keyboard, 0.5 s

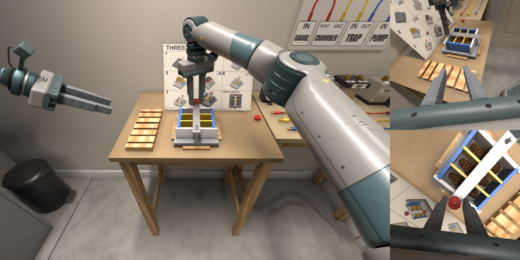R 6 358 613, 1 100 0, -86 0 -51, 37. L -278 282 449, 74 57 35, 43 0 -90, 40. Base. Head 0 40. Camera 458, 0 65 76, 100 0 0

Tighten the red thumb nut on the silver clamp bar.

R> e11 x37
